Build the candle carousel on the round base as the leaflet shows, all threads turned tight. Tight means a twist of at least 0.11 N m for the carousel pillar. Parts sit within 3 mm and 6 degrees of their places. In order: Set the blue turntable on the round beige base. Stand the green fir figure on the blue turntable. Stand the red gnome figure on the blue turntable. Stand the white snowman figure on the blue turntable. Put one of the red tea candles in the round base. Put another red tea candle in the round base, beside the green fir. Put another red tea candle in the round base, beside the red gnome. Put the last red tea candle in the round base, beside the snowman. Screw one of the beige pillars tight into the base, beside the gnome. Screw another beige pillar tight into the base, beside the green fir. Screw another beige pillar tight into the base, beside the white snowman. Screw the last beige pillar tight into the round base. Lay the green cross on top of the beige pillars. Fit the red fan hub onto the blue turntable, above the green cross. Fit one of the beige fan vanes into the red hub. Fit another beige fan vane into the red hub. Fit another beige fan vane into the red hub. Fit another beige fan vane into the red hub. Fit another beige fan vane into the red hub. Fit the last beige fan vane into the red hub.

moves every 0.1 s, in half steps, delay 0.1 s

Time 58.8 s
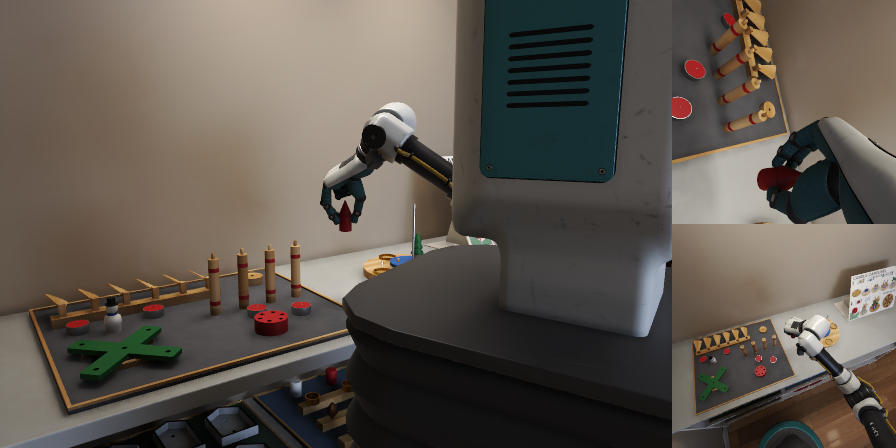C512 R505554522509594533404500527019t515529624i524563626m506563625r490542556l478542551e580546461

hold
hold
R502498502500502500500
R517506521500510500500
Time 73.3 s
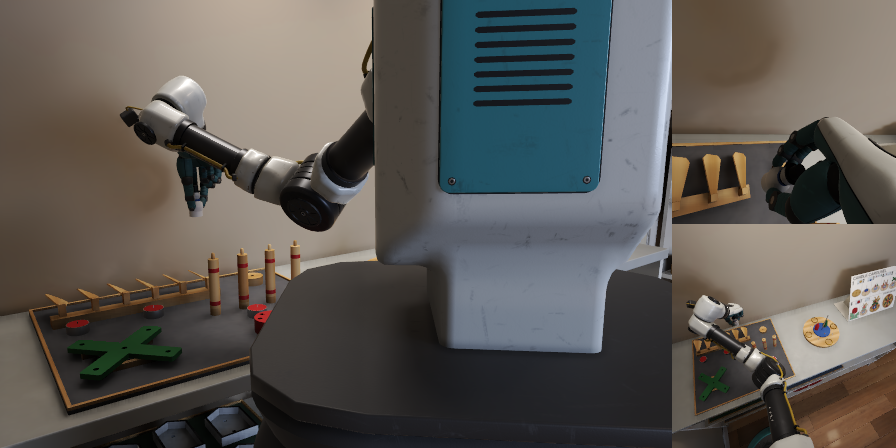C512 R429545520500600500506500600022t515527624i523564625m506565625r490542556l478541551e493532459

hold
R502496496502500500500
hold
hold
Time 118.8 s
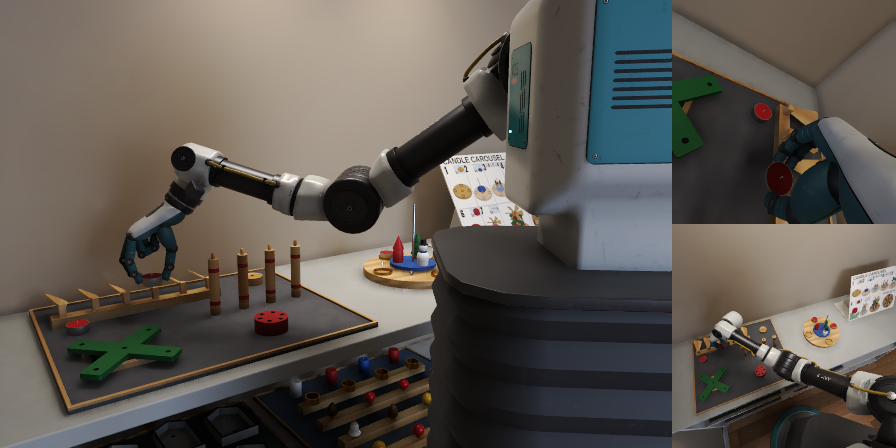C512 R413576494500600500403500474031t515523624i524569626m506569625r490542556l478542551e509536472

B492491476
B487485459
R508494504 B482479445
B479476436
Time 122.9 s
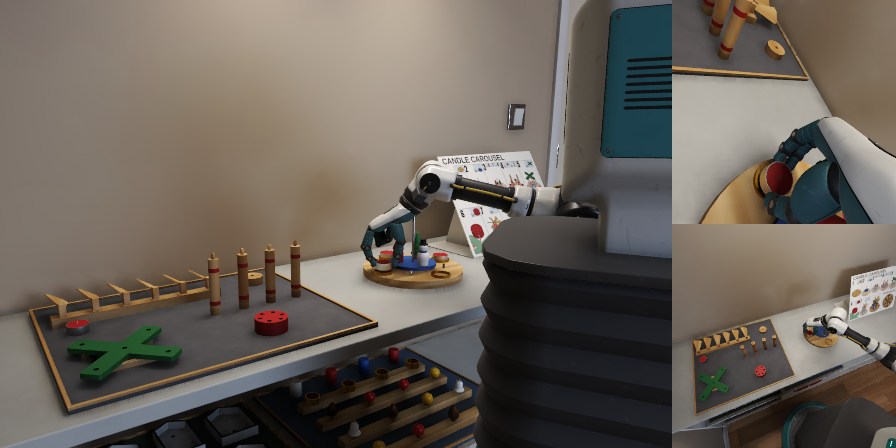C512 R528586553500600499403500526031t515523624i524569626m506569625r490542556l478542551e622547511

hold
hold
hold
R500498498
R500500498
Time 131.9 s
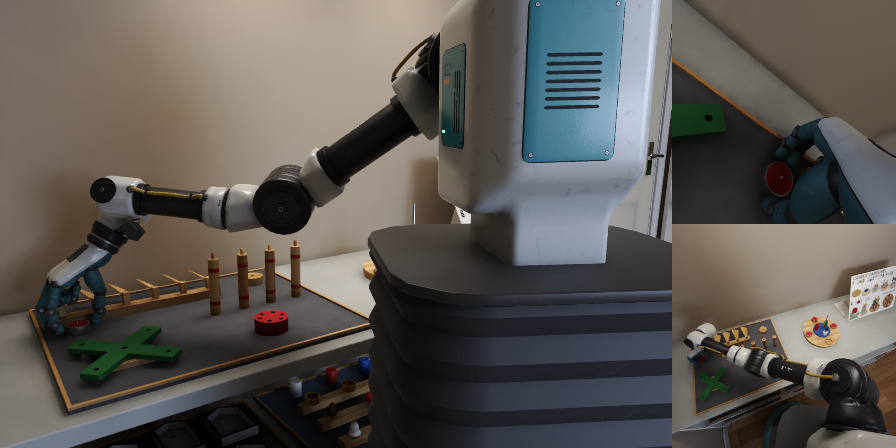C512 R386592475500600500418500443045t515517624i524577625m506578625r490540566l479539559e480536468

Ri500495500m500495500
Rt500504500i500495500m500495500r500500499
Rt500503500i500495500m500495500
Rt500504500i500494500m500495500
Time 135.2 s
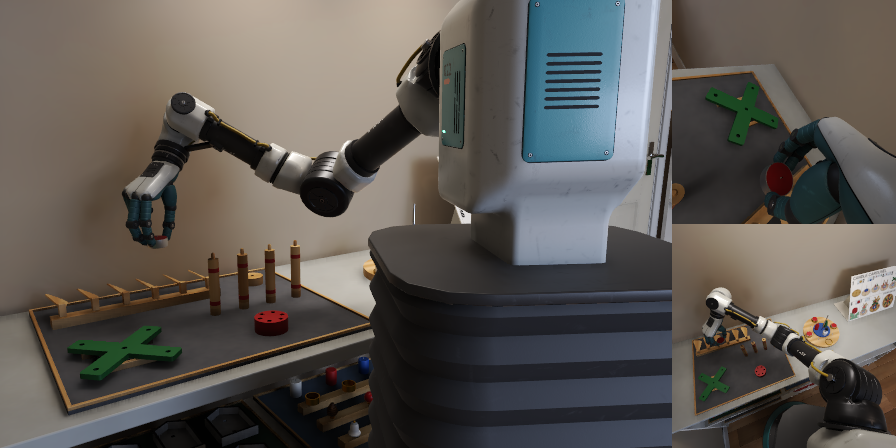C512 R417558494500600500456500410031t515523624i524569626m506569625r490542556l478542551e499534500

B469498452
R510492500 B462498441
B457498432
B454497426
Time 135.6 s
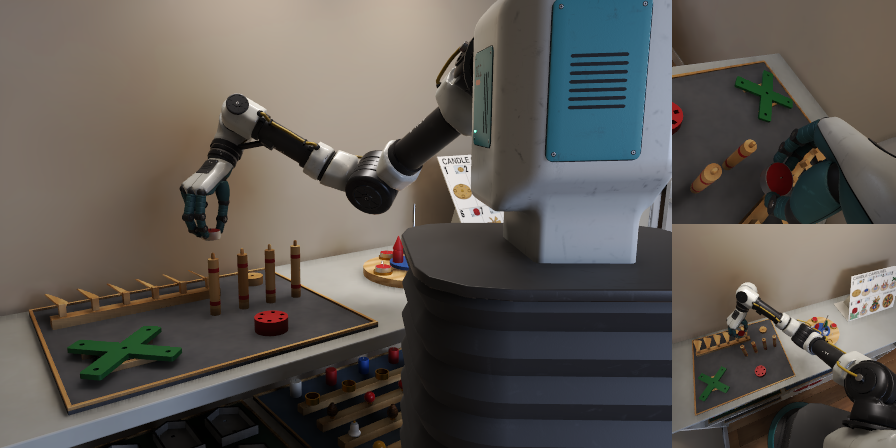C512 R443558513500600500445500417031t515523624i524569626m506569625r490542556l478542551e525534508

B454497426
B455498428
B458498433
B463498442
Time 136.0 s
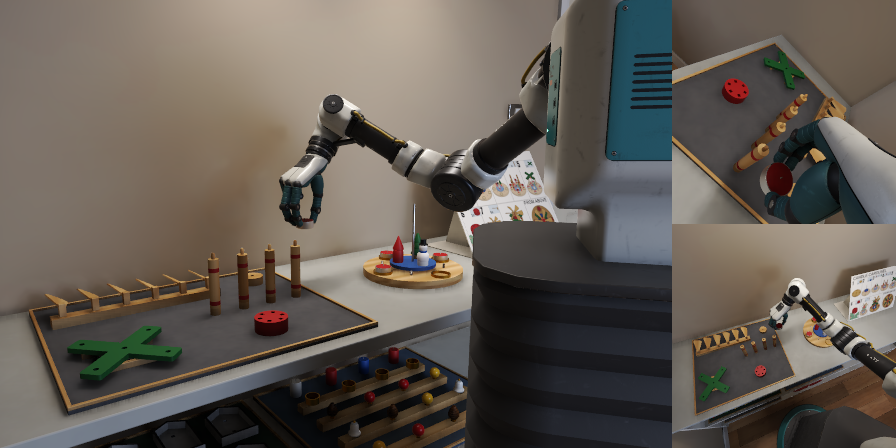C512 R489557536500600500428500431031t515523624i524569626m506569625r490542556l478542551e566534513

B470498452
B478499465
B488499480
hold
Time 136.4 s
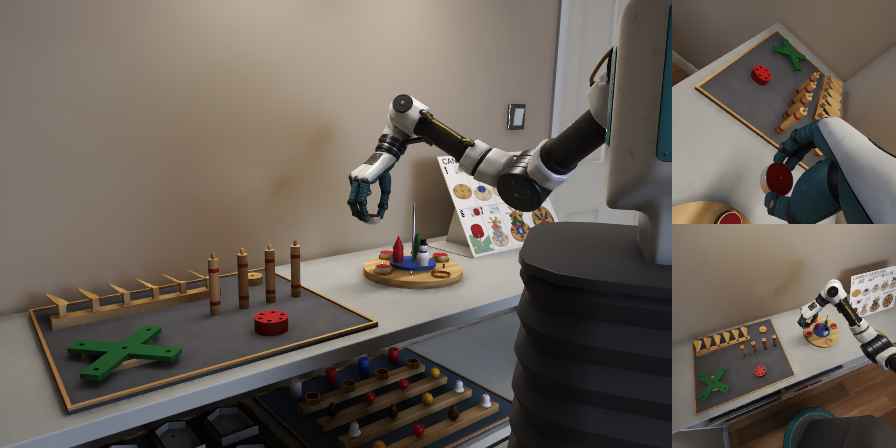C512 R522557544500600500419500442031t515523624i524569626m506569625r490542556l478542551e595534511

hold
hold
hold
hold
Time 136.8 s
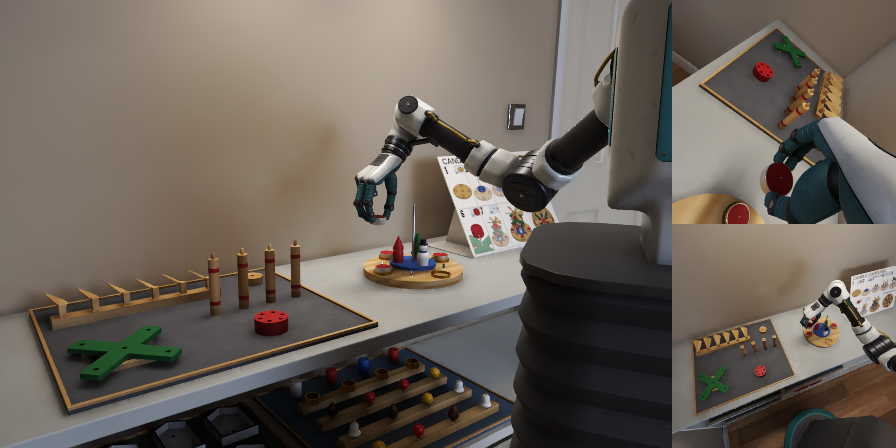C512 R523558545500600500418500443031t515523624i524569626m506569625r490542556l478542551e597534511

hold
hold
hold
hold
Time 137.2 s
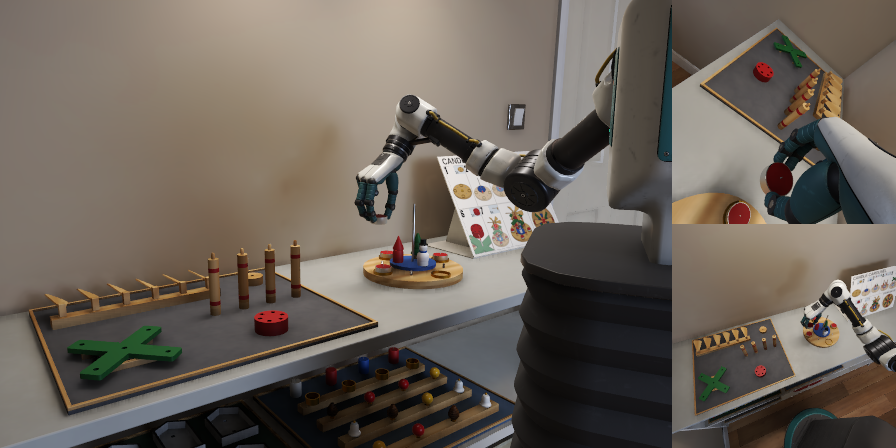C512 R524557545500600500418500443031t515523624i524569626m506569625r490542556l478542551e597534511

hold
hold
R526504499500490500500
R554512499500480500500
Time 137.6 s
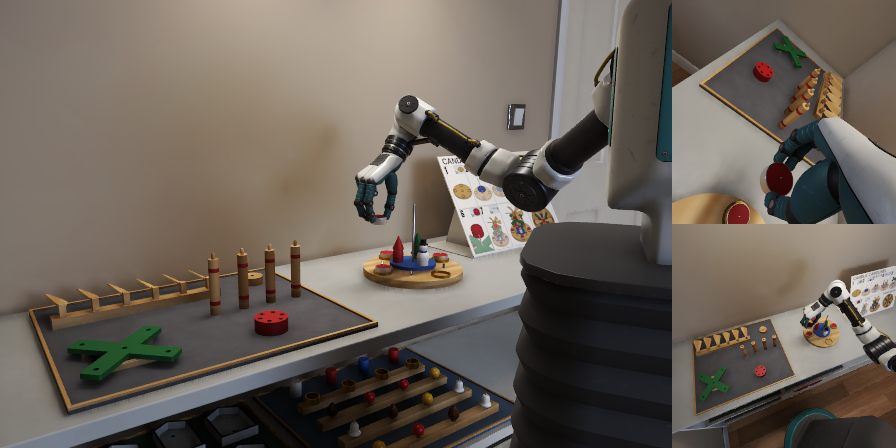C512 R523557545500600500418500443031t515523624i524569626m506569625r490542556l478542551e597534511

R578520502500470498500
R588522502500464498500
R592526501498462498500
R592528499498462498500
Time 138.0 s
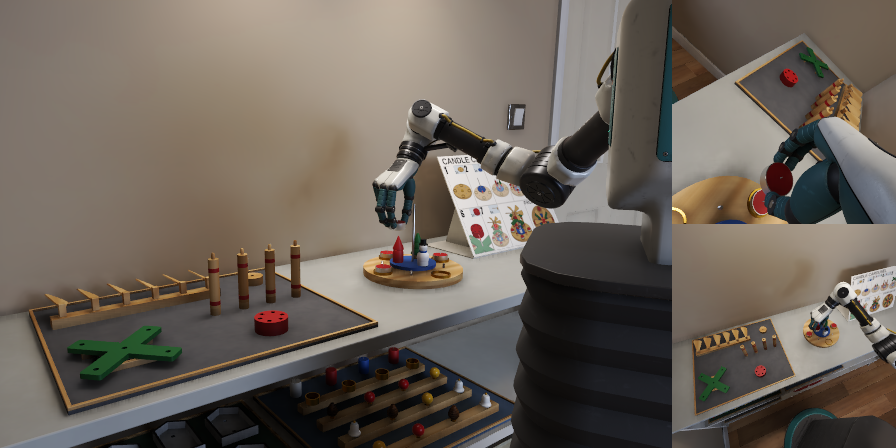C512 R537561546501600500430501429031t515523624i524569626m506569625r490542556l478542551e607532514

R588538500498464498500
R582550500500466498500
R564566499500474498500
R544572500500482500500
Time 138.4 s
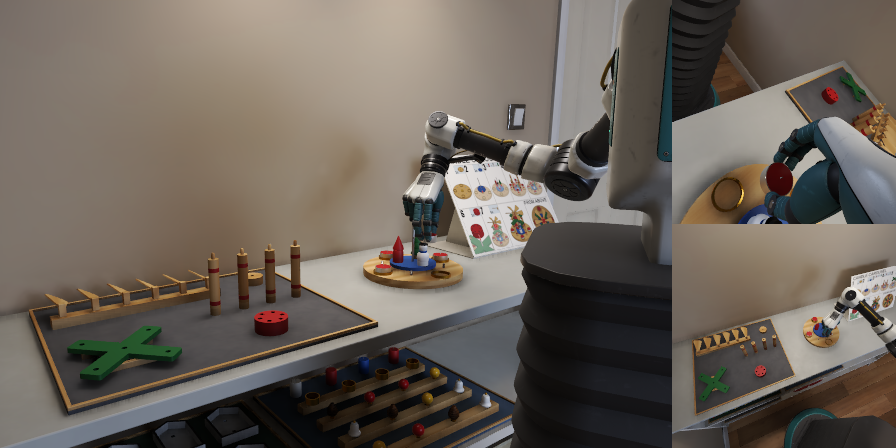C512 R554570547502600500450501413031t515523624i524569626m506569625r490542556l478542551e619529516

R522570497500490500500
R510560498
R502536496
hold
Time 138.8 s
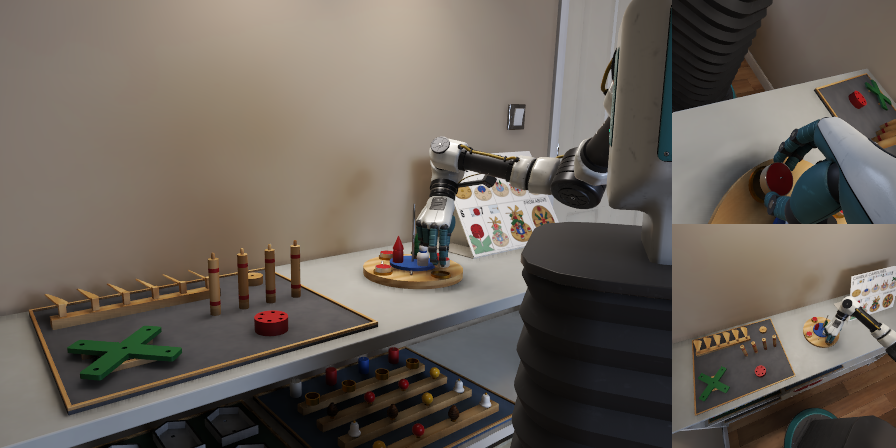C512 R560582547502600500457501410031t515523624i524569626m506569625r490542556l478542551e620533513

hold
hold
R500498498
R500500498
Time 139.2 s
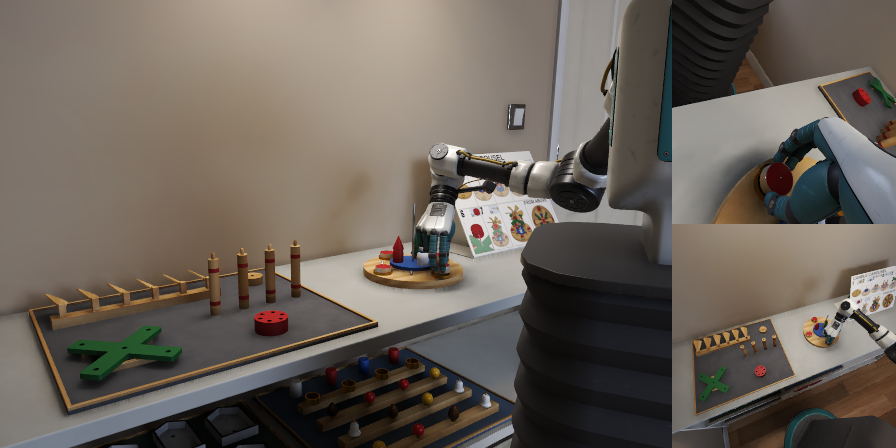C512 R560586547502600500457501410031t515523624i524569626m506569625r490542556l478542551e619534512

R500500498
R500500498
R500502498
R500502498
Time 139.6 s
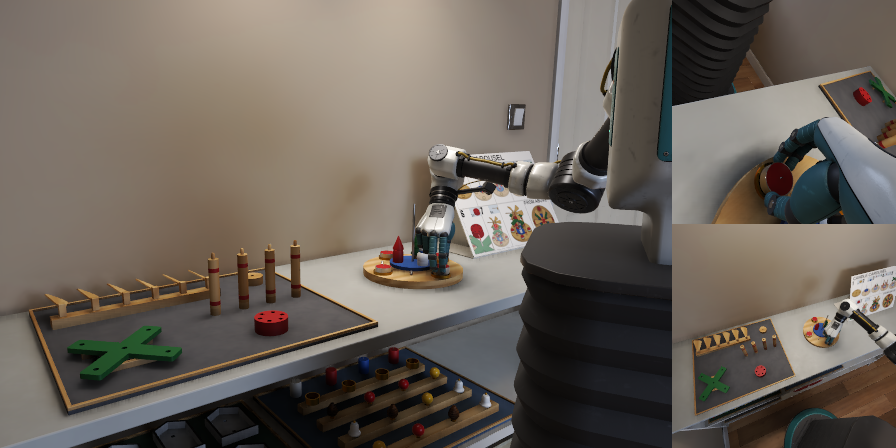C512 R560587547502600500457501410031t515523624i524569626m506569625r490542556l478542551e619535512

R502502498
R502502498500500500500
hold
hold
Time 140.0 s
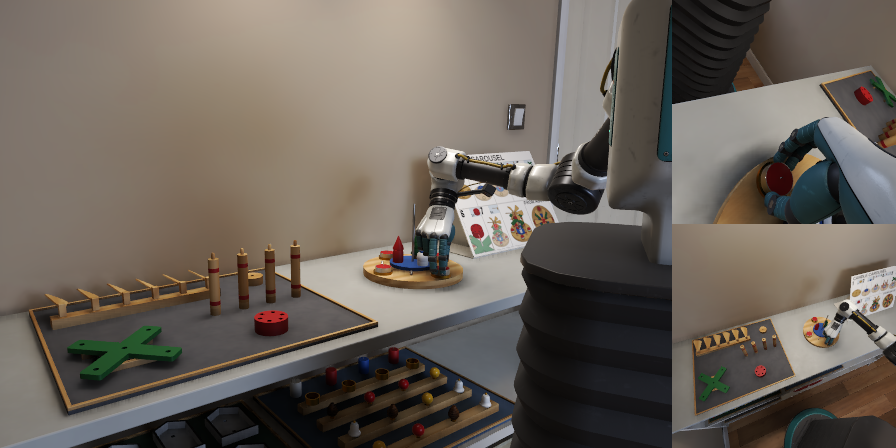C512 R560588547502600500457501410031t515523624i524569626m506569625r490542556l478542551e619535512

hold
R500498498
Rt500509499i500495499m500496500r500501500
Rt500503500i500498500m500499500
Rt500499500i500501500m500501500r500499500
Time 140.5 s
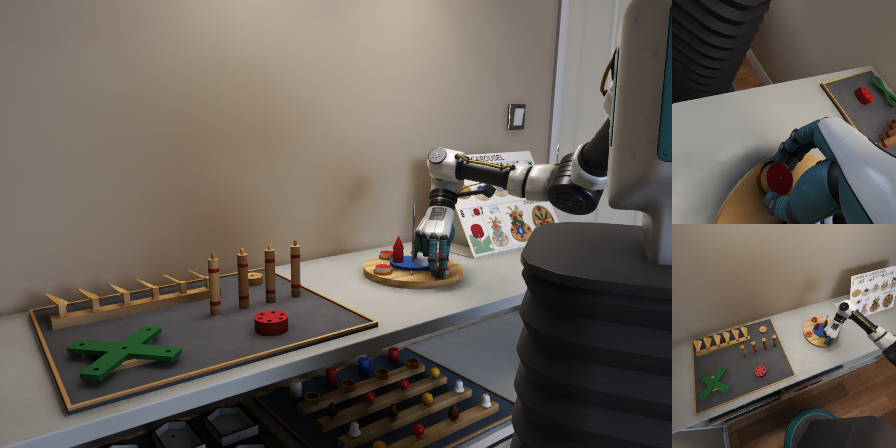C512 R560588547502600500457501410031t515523625i524569626m506569625r490542556l478542551e618535511

Rt500497500i499503500m500504500r500499500
Rt500495500i500505500m500505500
R500498496t500494500i500508500m500508500r500500503l500499504
Rt500496500i500506500m500508500r500499504l500499503
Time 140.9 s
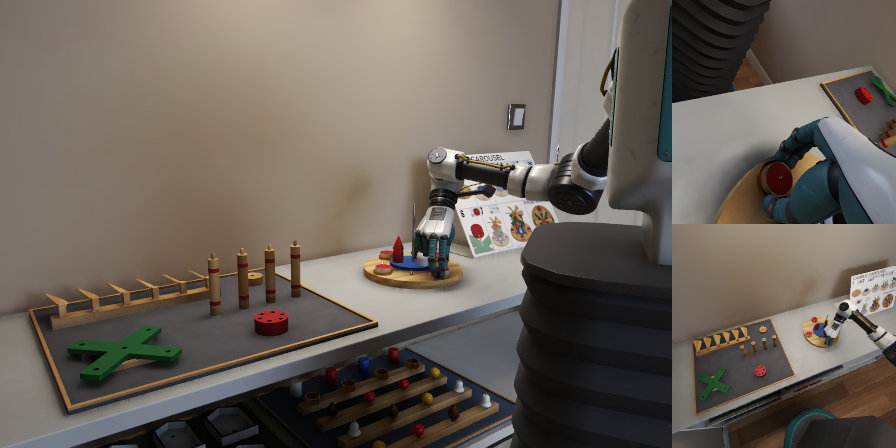C512 R560588547502600500457501410039t515519625i524573626m506573625r490542556l478542551e618535511

Ri500503500m500503500r500499507l501498505
Rl500500503
Rr500500504l500500503
Rm500499500r500500502l500500502
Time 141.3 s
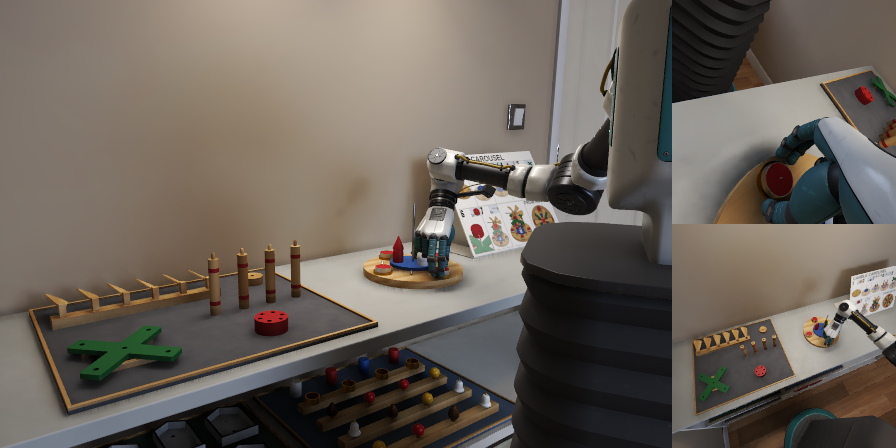C512 R560588547502600500457501410047t515516625i524578626m506578625r490541563l478540556e618535511

Rr500500502
Rl500500501
Rl500500501
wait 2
R502466498t500506499i500494499m500495500l501499501
R500432498
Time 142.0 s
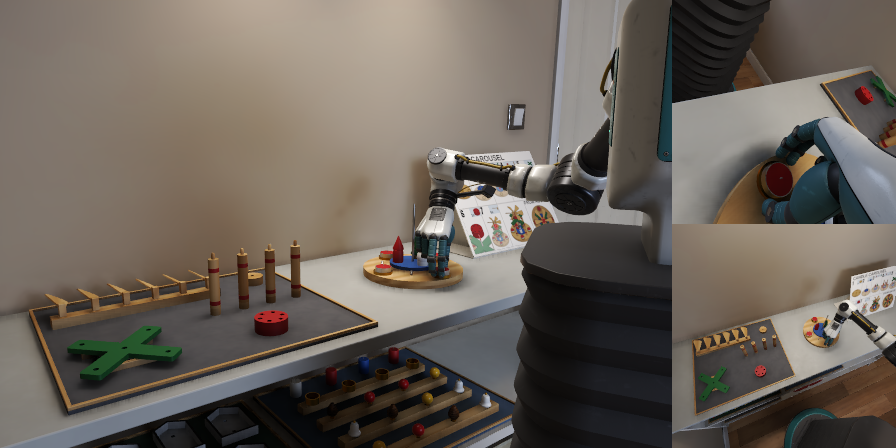C512 R560588547502600500457501410046t515516625i524578626m506577625r490541566l478540559e618535511

R498400496500502500500t500505500i500494500m500495500
R488390493500504500500t500503500m500497500
R463394486500514500500i500499500
R437410479500524500500i500499500
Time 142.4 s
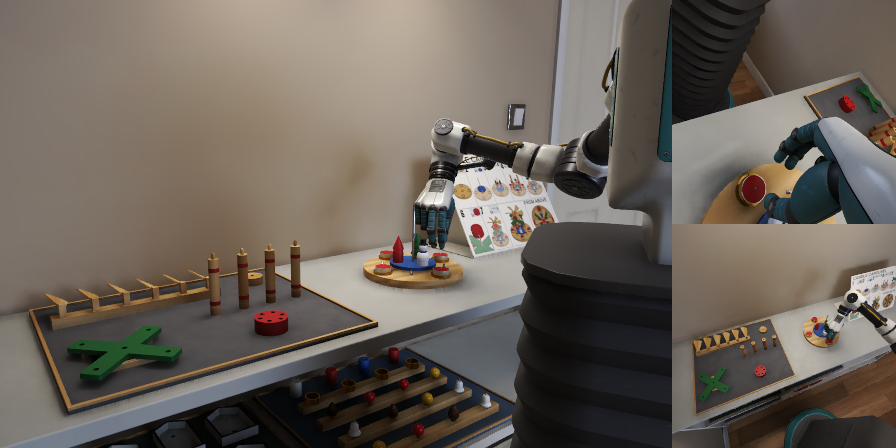C512 R558569547502600500456501410034t515522624i524571626m506571625r490541566l479539559e622528516

R412442470498532500500t500503500i500497500m500498500
R396468467500536502500t500499500i499500500m500501500
R388486463500540502500t500504500i500498500m500498500
R388494463500542502500t500499500i500501500m500501500
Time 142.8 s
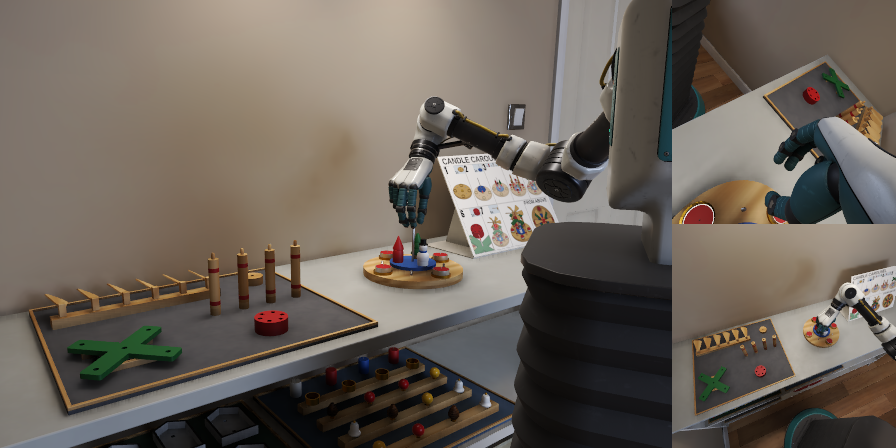C512 R544560542502600499440501420031t515524624i524569625m506570625r490541566l479539559e614530515

R390496463500542502500
R392496463502542502500m500501500
R394498465502542500500
R392498465502542502500
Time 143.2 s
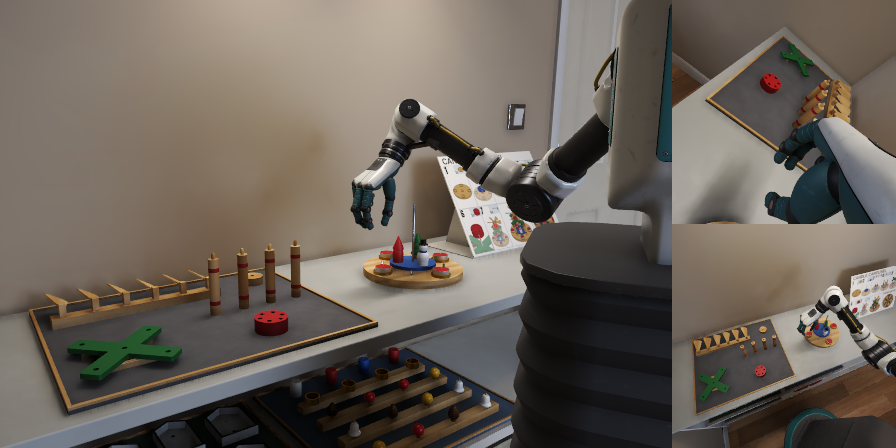C512 R519559534501600499417500444032t515523624i524570625m506571625r490541566l479539559e597538507

R392498465502542502500
R390496463502542502500
R392498463502540500500
R392500463504540500500
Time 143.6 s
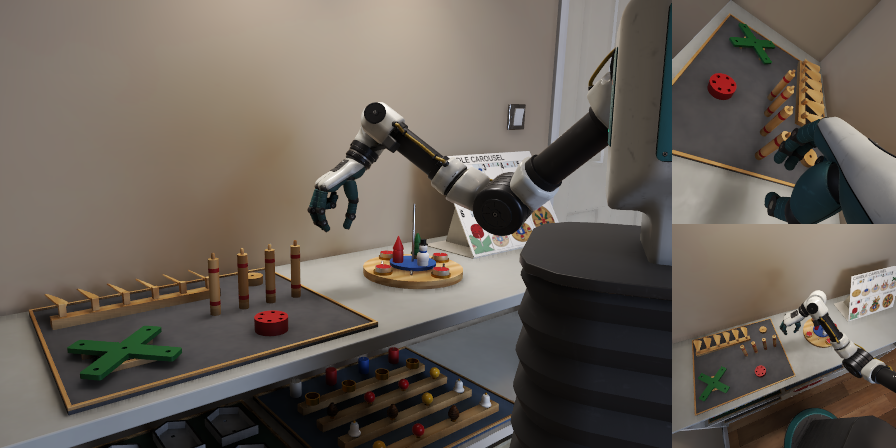C512 R497559528500600498405500470032t515523624i524570625m506571625r490541566l479539559e578542495

R408506468504534500500
R429508475504526502500
R461506486502516502500
R486502495
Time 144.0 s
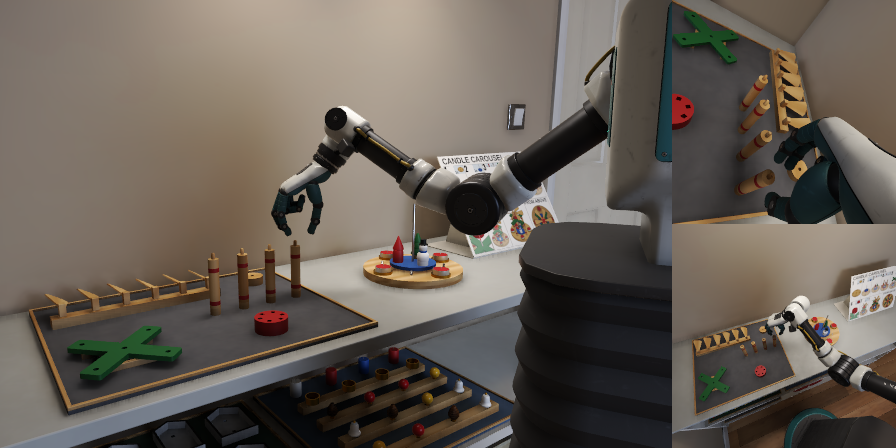C512 R480560522500600500400500490032t515523624i524570625m506571625r490541566l479539559e562540482

hold
hold
hold
hold
R500516496
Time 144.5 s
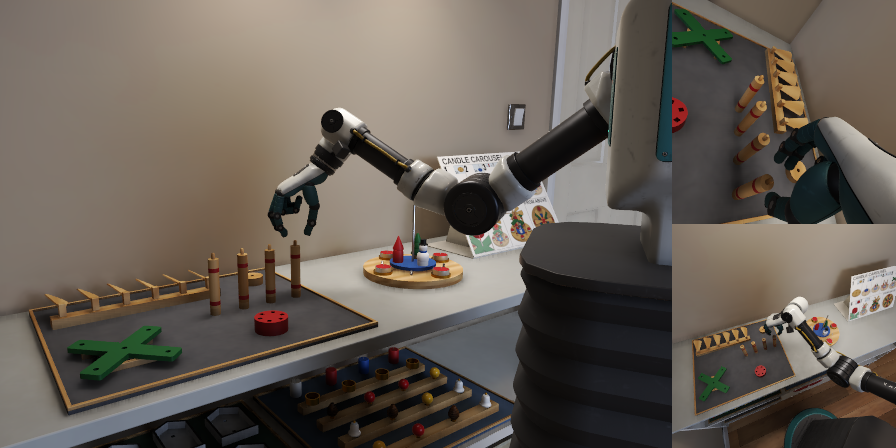C512 R479561522500600500400500492032t515523624i524570625m506571625r490541566l479539559e561540481

R502536496502500498500
R502546496
R500540498
R502528498t500504500i500497500m500498500
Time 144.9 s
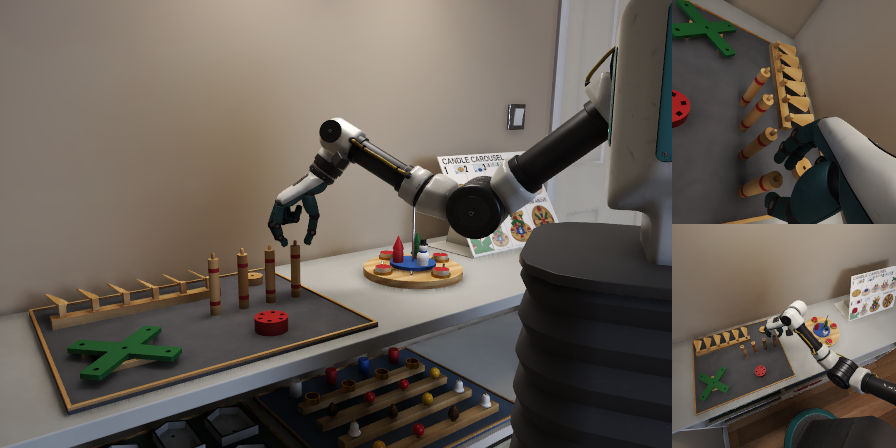C512 R479567522501600500400501492032t515523624i524570625m506571625r490541566l479539559e562542480

R502514498t500503500i500498500m500497500
Rt500504500i500498500m500498500
Rt500499500m500501500
Rt500499500m500499500
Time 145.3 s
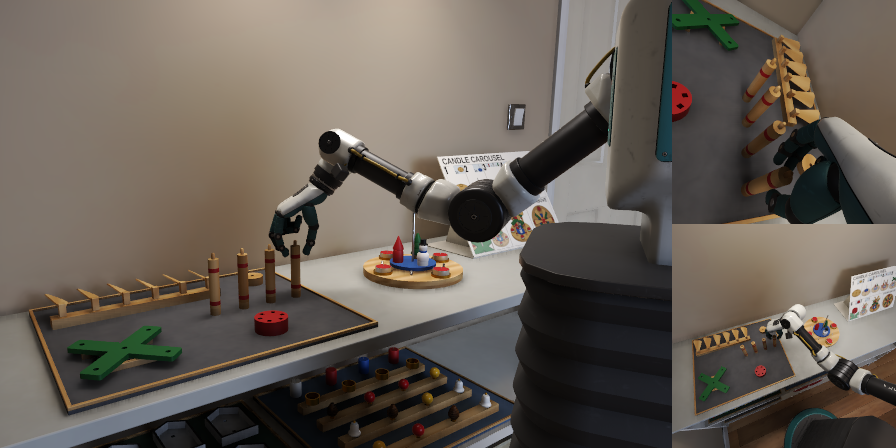C512 R479571522501600500400501492026t515527624i524568625m506568625r490541566l479539559e563543479

Rt500503500i500495500m500495500
Rm500495500
Rt500504500i500494500m500495500
Rt500504500i500494500m500495500
Ri500494500m500495500
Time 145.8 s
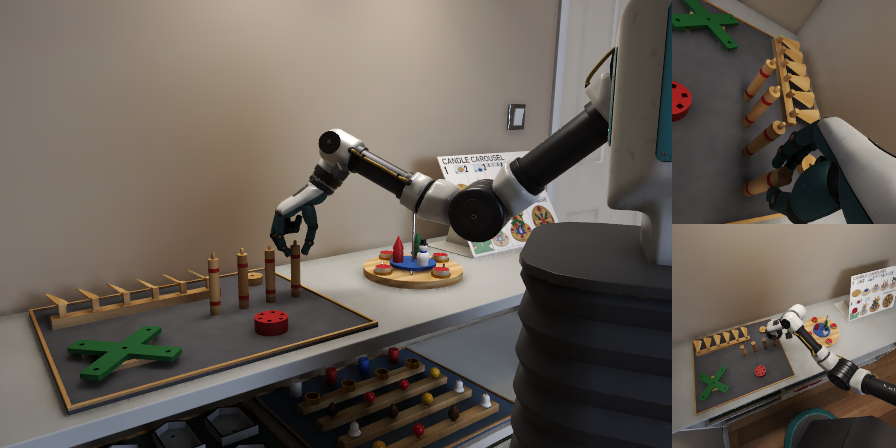C512 R479571522501600500400501492019t515529624i524563626m506564625r490541566l479539559e563543479

Rt500503500i500494500m500495500
Rt500502499i500498499m500499499
Rt501507498i499498498m500498498r500500499l500500499
Rt501512497i499497498m500497498r500500497l500500497
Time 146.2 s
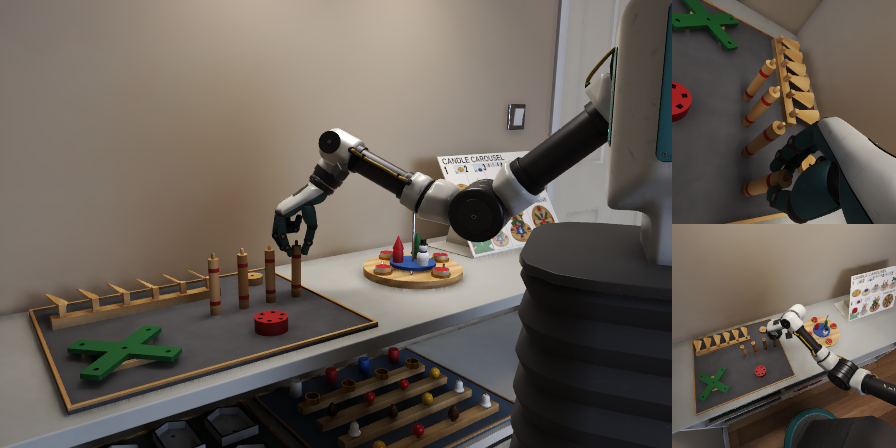C512 R479571522501600500400501492014t515530625i524558626m506560626r490541566l479539559e563543479

Ri499496498m500496498l501500497
Ri499495498m500495498r500500497
Ri499494498r500500497l501501498
Rl500500498
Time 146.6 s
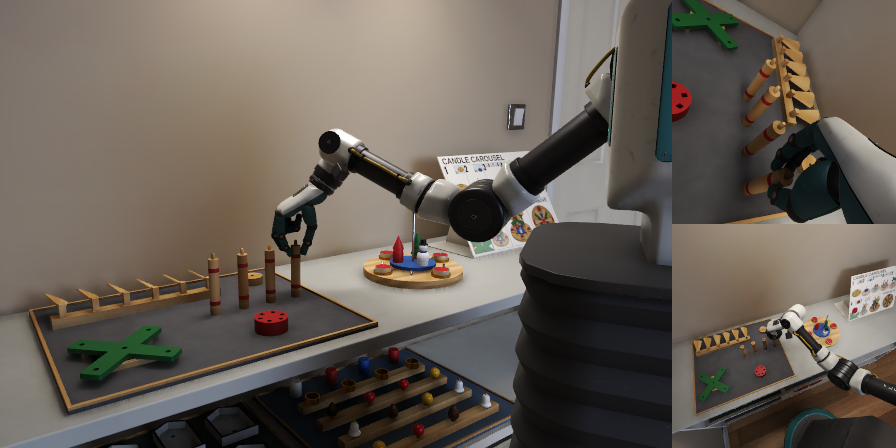C512 R479571522501600500400501492013t515532624i524558625m506561625r490540563l479539556e563543479

Rr500500497l500500498
Rt501510497i499495499l500500498
R502492496r500501497l500501498
R502476498
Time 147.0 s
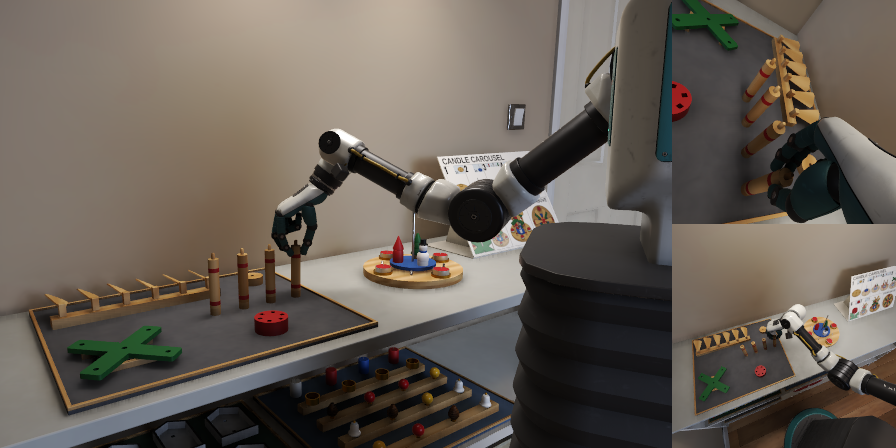C512 R479571522501600500400501492012t515532624i524558625m506561625r490540560l479539554e563543479

R508458502500498502500
R535452518500492502500r499501498l500501499
R564460533500486500500
R586474548500482500500
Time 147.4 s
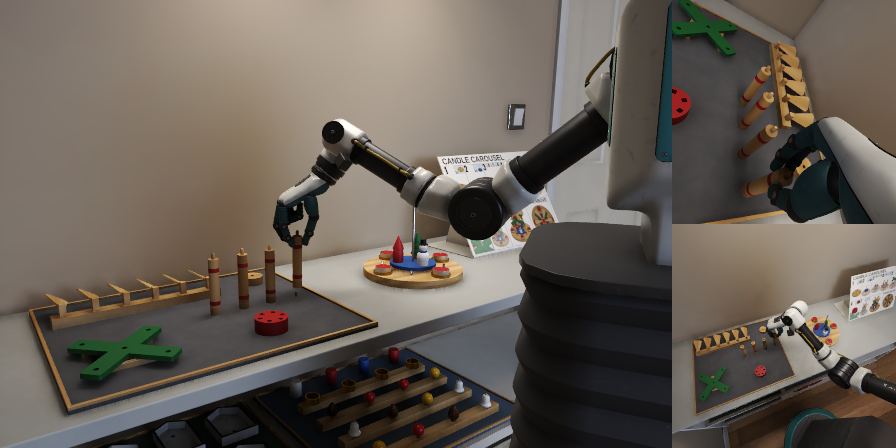C512 R481565523500600501400500490012t515532624i524558625m506561625r490541557l479540552e564542482

R593480551498480500500
R584488546498482500500
R566490535500486498500
R537494516500492498500
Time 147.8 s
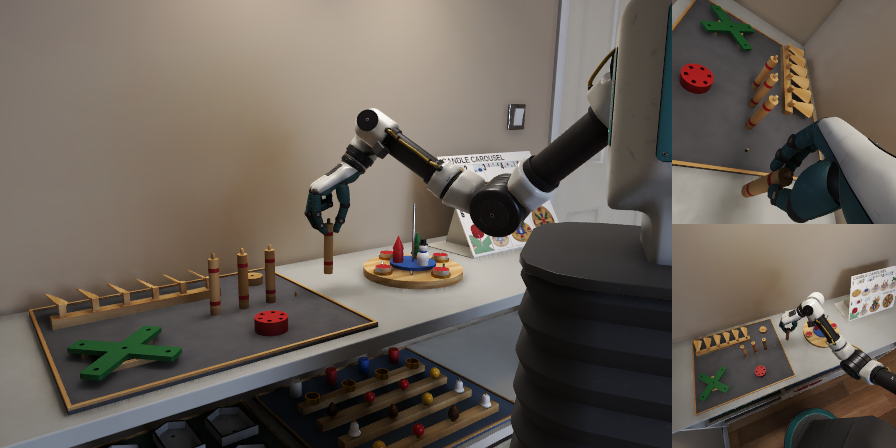C512 R496561532500600500402500479012t515532624i524558625m506561625r490542556l478541552e578543494

hold
hold
hold
hold
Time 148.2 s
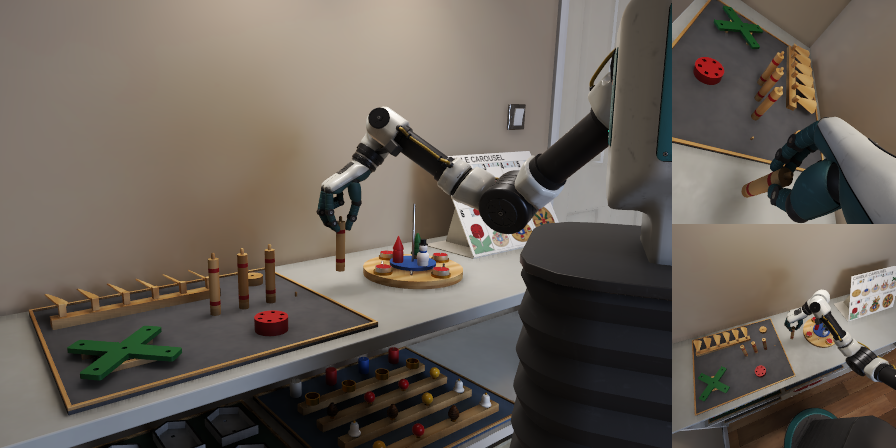C512 R502561536500600500403500474012t515532624i524558625m506561625r490542556l478541552e582542497

B501496500
B505484499
B510469499
B513460499
